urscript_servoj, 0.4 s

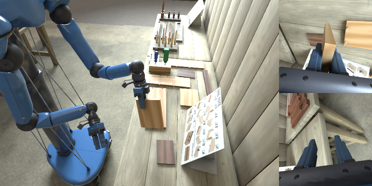R joints -36 -17 103 -59 -93 -33, 374 -240 90, 43 -74 -51, -75 3 -67, 41. L joints -21 26 95 14 -101 16, 580 -29 235, 21 -33 -92, 20 93 -29, 20. Torso joints 717. Base. Camera 676 -706 993, -12 71 -69, 99 17 -1
servoj([-0.6207, -0.2968, 1.8008, -1.0255, -1.6198, -0.5757]) # right
rq_move(143) # right
servoj([-0.3610, 0.4513, 1.6557, 0.2430, -1.7675, 0.2783]) # left
rq_move(201) # left
set_torso([0.717])
set_base([0.000, 0.000, 0.0000])

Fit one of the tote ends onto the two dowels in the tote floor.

servoj([-0.4216, -0.3108, 1.9976, -0.6987, -1.6697, -0.4240]) # right
servoj([-0.3634, 0.5425, 1.4965, 0.1295, -1.8065, 0.3259]) # left
rq_move(254) # left
set_base([0.000, 0.000, 0.0002])
